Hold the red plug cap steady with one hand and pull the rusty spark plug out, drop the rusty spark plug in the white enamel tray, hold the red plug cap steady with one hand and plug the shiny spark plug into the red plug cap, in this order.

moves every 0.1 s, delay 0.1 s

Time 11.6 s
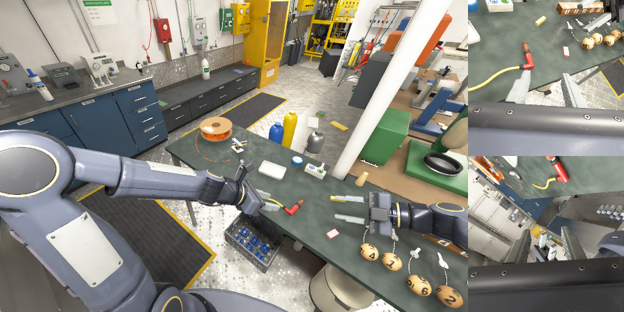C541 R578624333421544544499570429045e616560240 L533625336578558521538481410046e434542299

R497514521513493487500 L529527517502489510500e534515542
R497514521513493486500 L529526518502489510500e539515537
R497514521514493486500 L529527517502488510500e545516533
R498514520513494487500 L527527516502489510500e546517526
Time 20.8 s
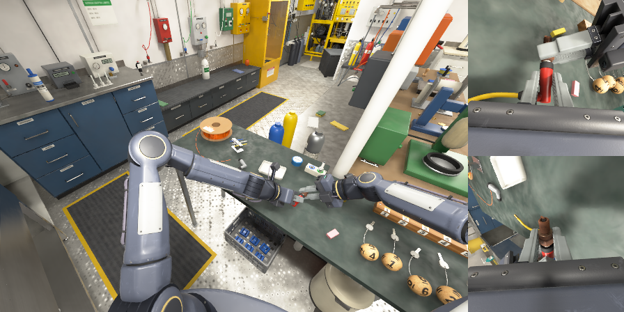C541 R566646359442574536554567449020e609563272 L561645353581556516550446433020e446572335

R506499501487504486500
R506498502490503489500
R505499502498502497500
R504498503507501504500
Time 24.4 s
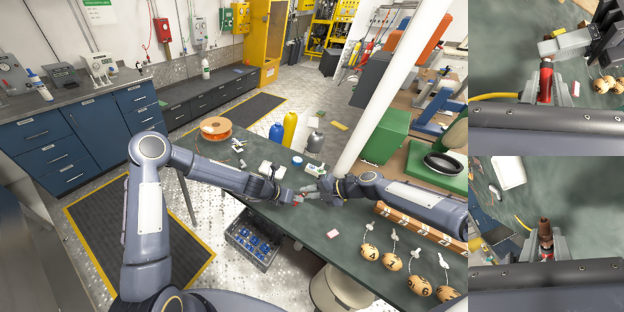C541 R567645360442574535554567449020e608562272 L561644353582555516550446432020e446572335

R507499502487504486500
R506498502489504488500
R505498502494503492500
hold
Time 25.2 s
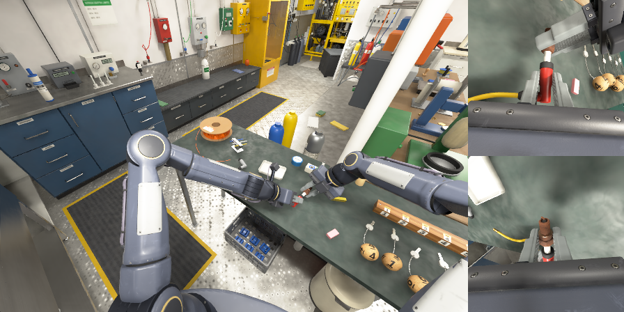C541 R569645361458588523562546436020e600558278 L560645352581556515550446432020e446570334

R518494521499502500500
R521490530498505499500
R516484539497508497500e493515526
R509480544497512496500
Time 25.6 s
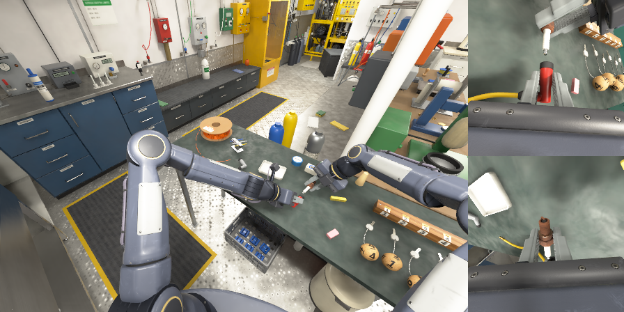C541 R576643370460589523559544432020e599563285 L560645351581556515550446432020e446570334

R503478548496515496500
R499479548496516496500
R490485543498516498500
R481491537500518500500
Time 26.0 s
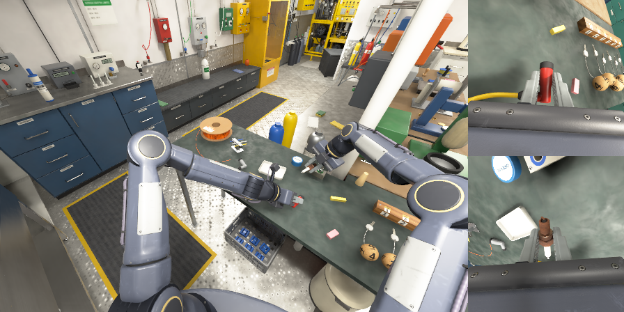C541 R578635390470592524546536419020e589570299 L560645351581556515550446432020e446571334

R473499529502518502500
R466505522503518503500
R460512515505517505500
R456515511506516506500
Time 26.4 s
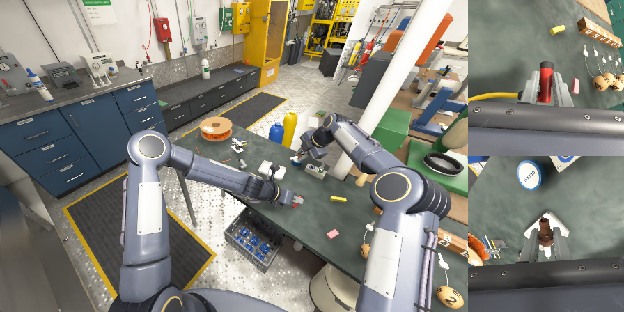C541 R568635401474591532526538412020e582571304 L560645351581556515550446432020e446571334

R459516508506515506500
R464517506505513505500
R473519504504510504500
R480521502503507503500
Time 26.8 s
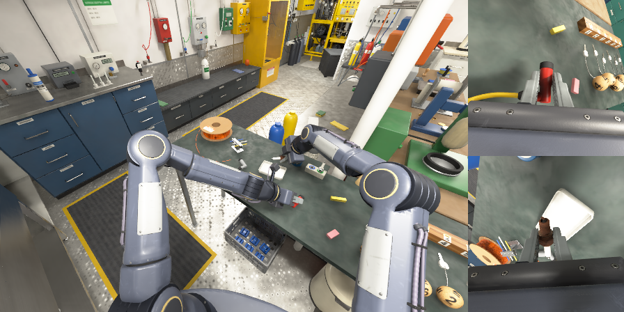C541 R552642405475586544504546411020e576568304 L560645351581556515550446432020e446571334

R490524501502504502500
R495526499
R499524499
R500518499500500500516
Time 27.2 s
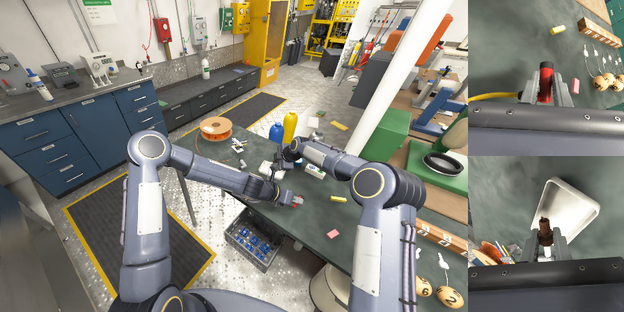C541 R546653406475584548496549413020e573572307 L560645351581556515550446432020e446571334

R500509499
hold
hold
hold
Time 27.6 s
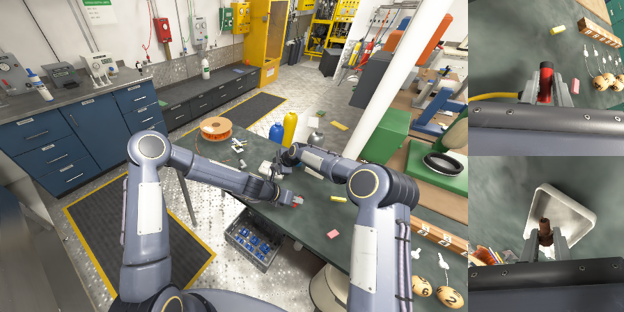C541 R546657406475584548496549413023e573573308 L560645351581556515550446432020e446571334

hold
hold
hold
hold
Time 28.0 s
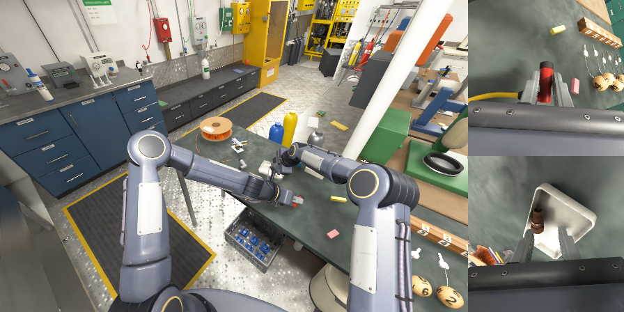C541 R546657406475584548496549413036e573573308 L560645351581556515550446432020e446571334

R501491498
R502481496
R505466493501502502500
R509458491502505504503
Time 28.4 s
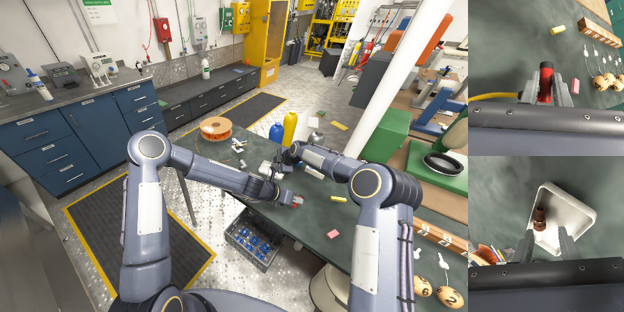C541 R547652405475584548496549413036e574569305 L560645351581556515550446432020e446571334

R514464491503509508500
R519476492505513511500e520487481
R521488493505515512500e523492483
R521492493505514512500e521494484
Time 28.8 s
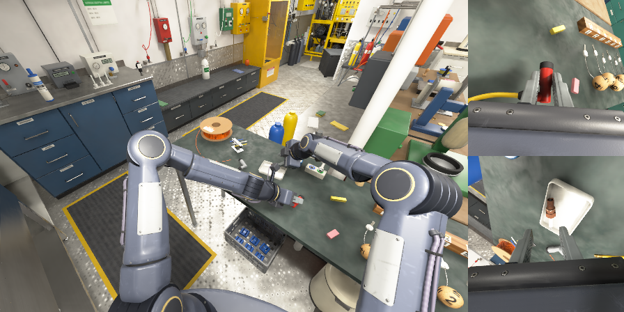C541 R552640403473579555481551416039e579563299 L560645351581556515550446432020e447571334

R520494493505514513500e520496485
R521495493506515513500e520498486
R521496493506515513500
R521497493505514512500
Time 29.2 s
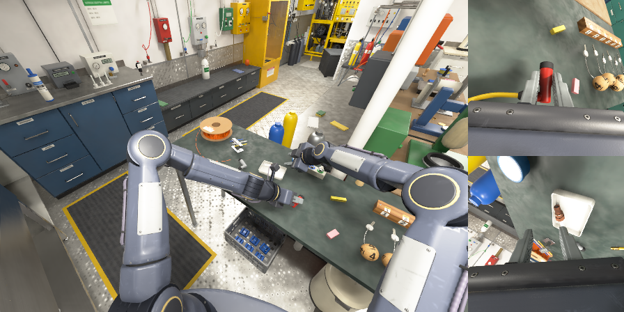C541 R562637400473569568452551429039e589560290 L560645351581556515550446432020e446571334

R521498494505514512500
R521499494506515513500
R521500493506515513500
R521501493506515513500
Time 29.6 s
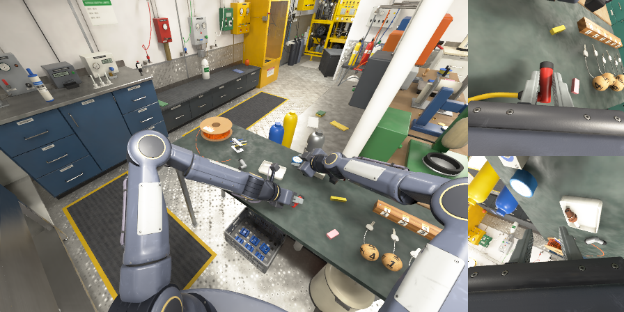C541 R571637398477558578430545445039e598562285 L560645351581556515550446432020e446571334

R521502493505514512500
R522504493505514512500
R522504493506515513500
R522506493506515513500
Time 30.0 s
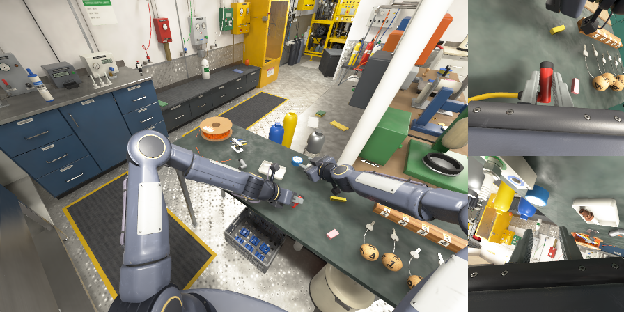C541 R578638395483550585415536461039e606567281 L560645351581556515550446432020e446571334

R522507493506514512500
R521508493505514512500e522524491
R522508492505515513500e519524492
R522508492506515513500e518525492
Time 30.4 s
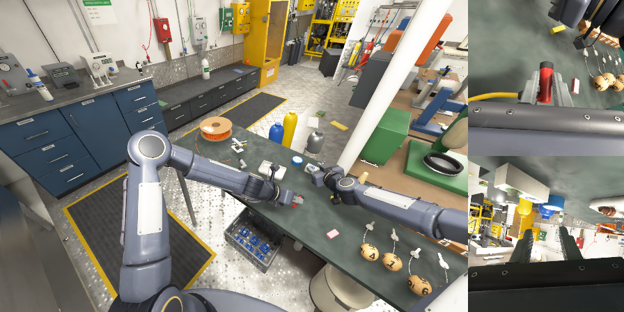C541 R588641393493541591404522483039e617576277 L560645352581556515550446432020e446571334

R521508492506514512500e517526493
R519507493505512510500e515524493
R515505495504510508500
R510503496502507505500
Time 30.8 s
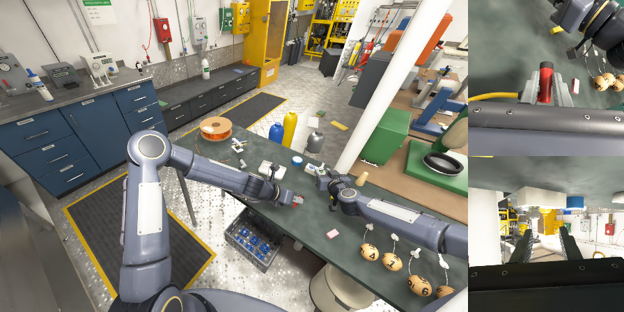C541 R598645390506533594400504505039e625588273 L560645352581556515550446432020e446571334

R504501498501503503500
hold
hold
hold
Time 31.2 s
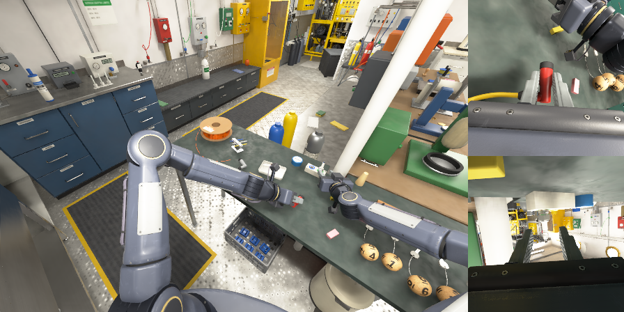C541 R599646389509532594400500509039e625589272 L560645352581556515550446432020e446571334

hold
R499502503500501500500
R500505508
R501509513500502500500
R503509515
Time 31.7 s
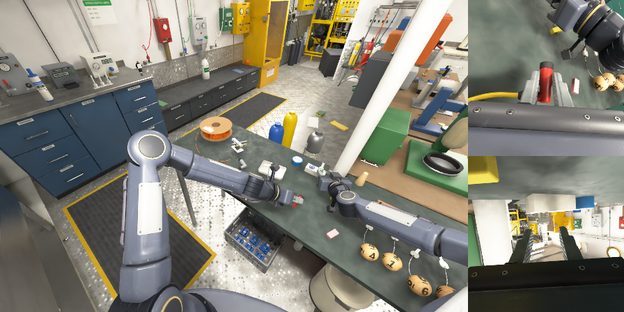C541 R600647392510532594401500510039e625590274 L560645352581556515550446432020e446571334

R502510516500502500500
R502509516500502500500
R501509513500502500500
R501506510
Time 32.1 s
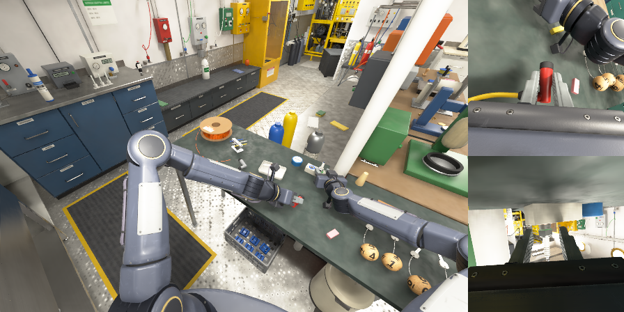C541 R601652399513533594401500514039e623596281 L560645351581556515550446432020e446571334

R500503505
hold
hold
R499501500500500500461
hold
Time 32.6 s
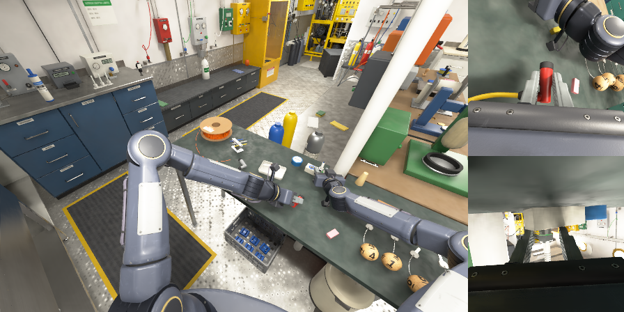C541 R601653401513532594401500514039e623597283 L560645352581556515550446432020e446571335

hold
hold
hold
hold
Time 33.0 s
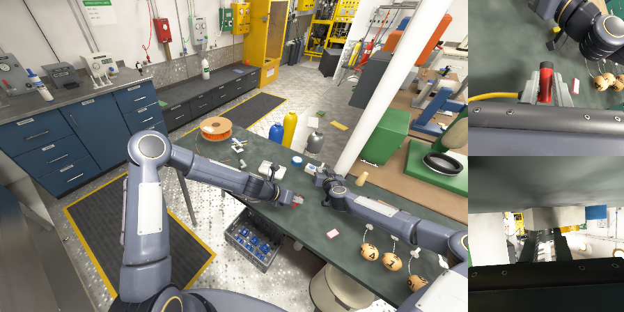C541 R601653401513532594401500514020e623598283 L560645352581556515550446432020e446571335

hold
hold
R499492500
R499483500
R498471500500500499500
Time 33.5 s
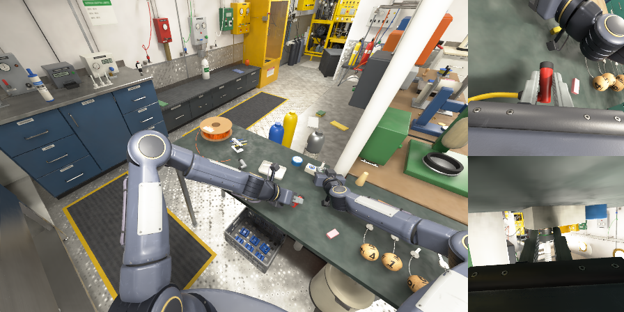C541 R601651401513533594401500514020e622597282 L560645352581556515550446432020e446571334

R496466499500499498500
R490467499497495494500
R485473499494492490500
R482480499492490488500
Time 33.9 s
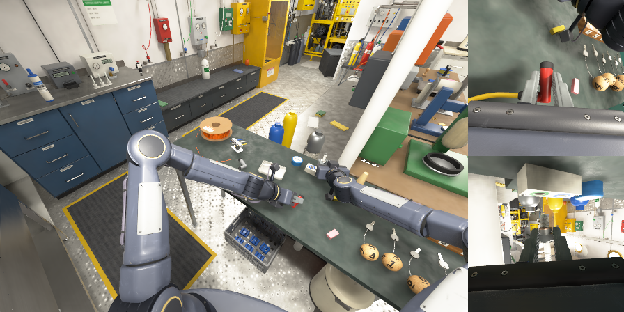C541 R598638401510536593401508508020e616581281 L560645351581556515550446432020e446570334

R480486499492490486500
R480491499492490486500
R479492499491489486500
R481492498491489486500
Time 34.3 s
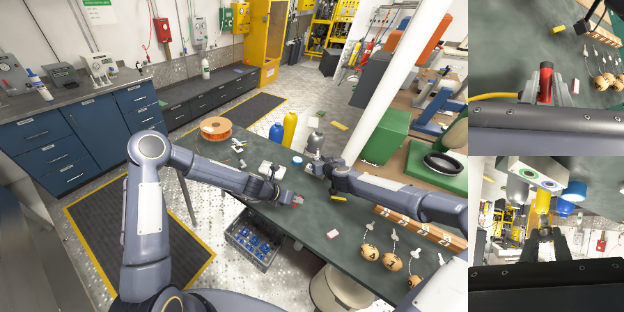C541 R591635401505544590403525494020e608570283 L560645351581556515550446432020e446571334

R481492497492489486500
R482493496492489486500
R484494495493488486500
R486495494494488485500
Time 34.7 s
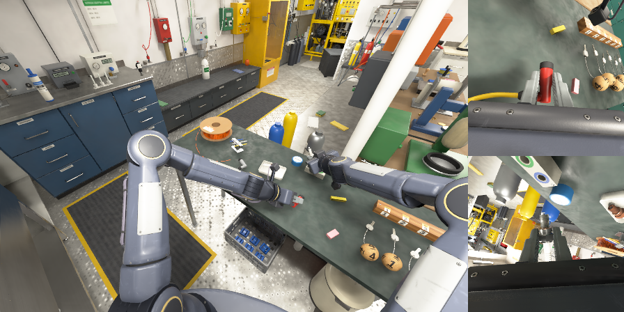C541 R584632400501553585413542475020e592558285 L560645351581556515550446432020e446571334

R489498492495489485500
R490498491495488485500
R491500490496488485500
R493501489497488485500
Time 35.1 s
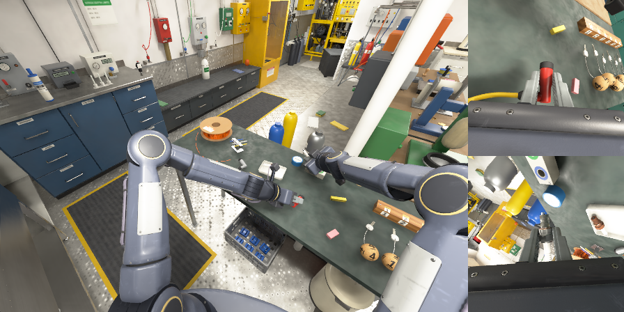C541 R579631397499559581429556457020e580551285 L560645351581556515550446432020e447571334

R494501488498487485500
R496501487499487485500
R497502487499487485500
R498504486500487486500
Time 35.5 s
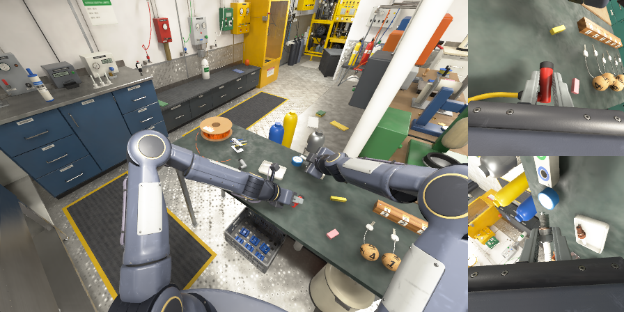C541 R577632392497562578454569444020e578549282 L560645352581556515550446432020e446571334

R499504485500486486500
R501505484501486486500
R501505484501486486500
R502505483502486486500
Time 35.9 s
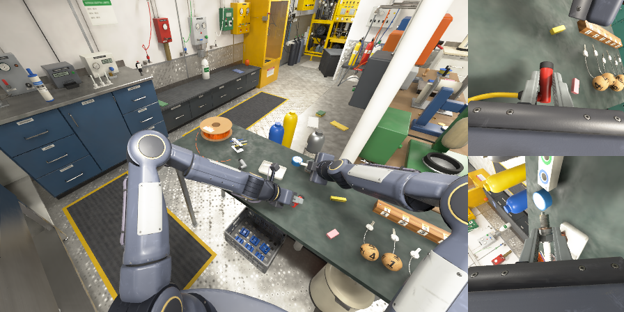C541 R577634387495562578477575438020e583549279 L560645352581556515550446432020e446571334

R501505483502486486500
R502506483502486486500
R502506483502486486500
R503506482502486486500
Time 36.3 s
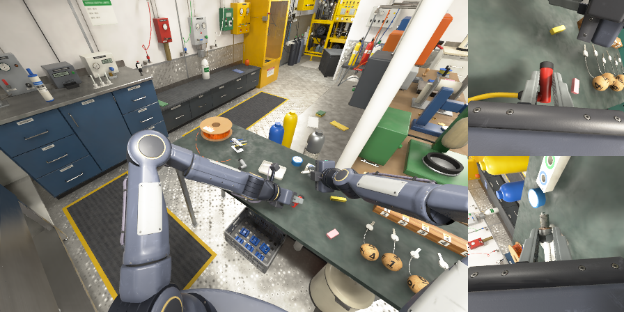C541 R578637379491561578509579439020e593550273 L560645352581556515550446432020e446571334

R502506483502486487500
R502507482502486486500
R501507482502486486500
R499507482502487487500
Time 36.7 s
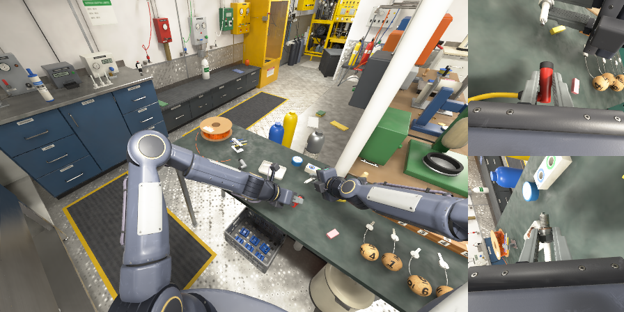C541 R579640372488561578536576446020e599552269 L560645352581556515550446432020e446571334

R496507482501488489500
R491507485501492492500
R487506489500496496500
R489504494
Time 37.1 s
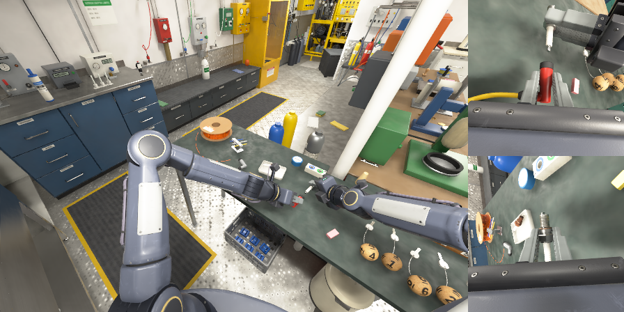C541 R577643367485562577550572452020e601553266 L560645352581556515550446432020e446570335

hold
hold
hold
R497499495
R494499492
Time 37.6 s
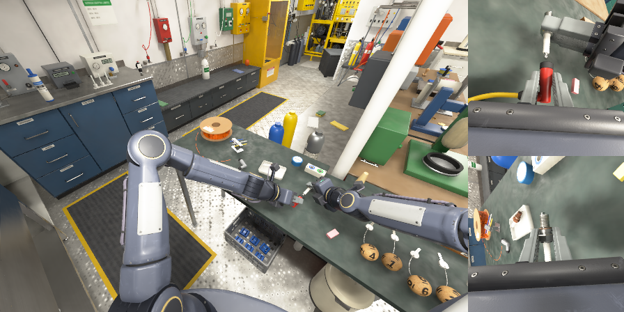C541 R575643366485562577551571452020e599552267 L560645352581556515550446432020e446571335

R492499490
R492499492
R491500492
R490501491
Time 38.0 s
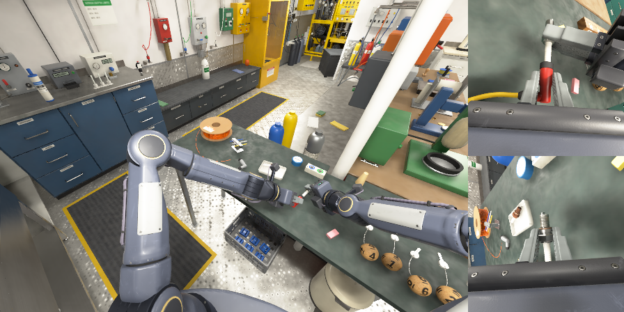C541 R572644362485562577551571452020e598550266 L560645352581556515550446432020e446571335

R489501490
R488501489e491494502
R489500490e490494502
R490500491501500500500e495498501
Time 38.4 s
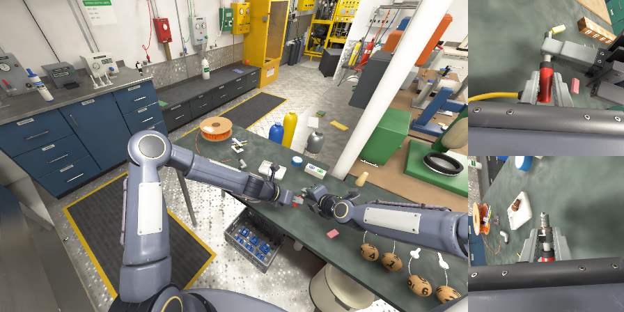C541 R568644359486562577551572452020e595549266 L560645351581556515550446432020e446571335

R491501493505499504500e513509499
R492501495509497508500
R494501496512496512500
R493500496514496514500
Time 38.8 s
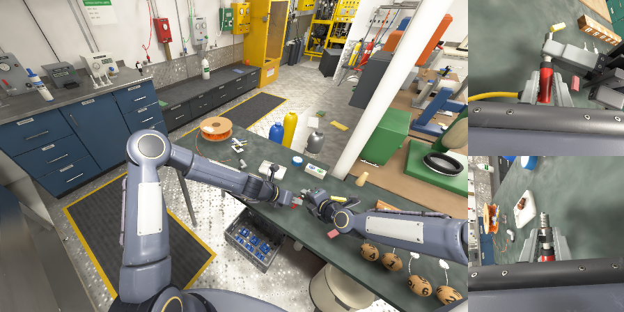C541 R567644358482553583546579459020e599551266 L560645351581557514550446432020e447570334

R493499496515496514500
R493498496516496514500
R494498496515496513500
R494498496512497510500
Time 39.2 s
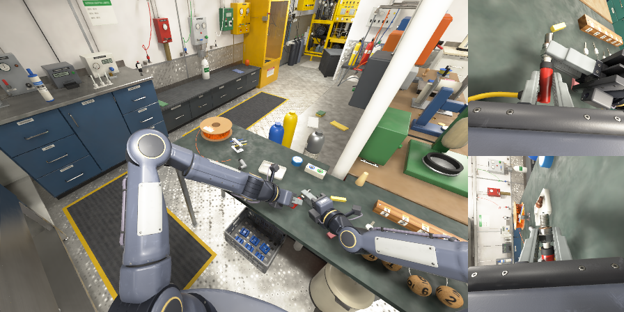C541 R567644358470527591529594481020e620571264 L560645351581557514550446432020e447569334

R494499497503498503500
R493500497493499495500
R493500496487500489500
R493501496484501487500
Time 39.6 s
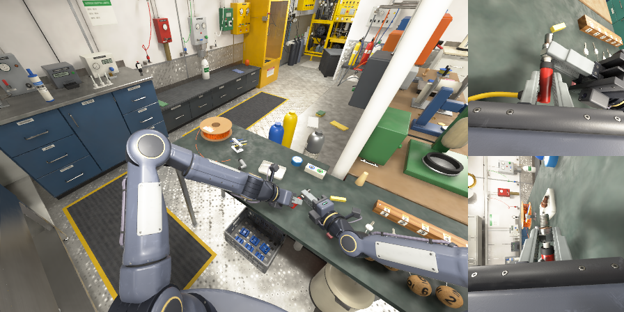C541 R567644358471529591531593480020e620572264 L559645351581557514550446432020e446570334

R494501496483501487500
R495501495483501488500
R495501495485500489500
R495500495487500491500
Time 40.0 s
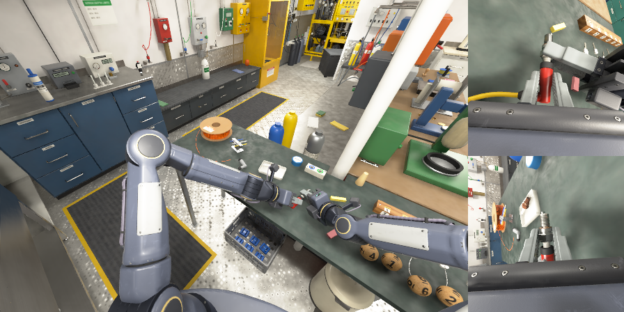C541 R567645358483555582547578458020e600552266 L560645351581557514550446432020e446570334

R494500495496499498500
R494500496505498506500
R494501496511497512500
R494500496514496514500
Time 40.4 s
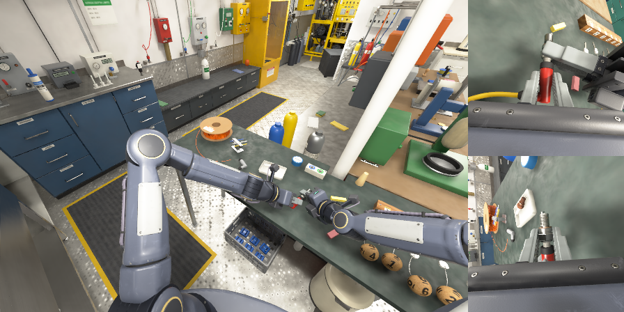C541 R567645358482554583546579459020e600551266 L560645351581557514550446432020e447569334

R493499496516496514500
R493498496516496514500
R493498496515496513500
R494498496512496510500
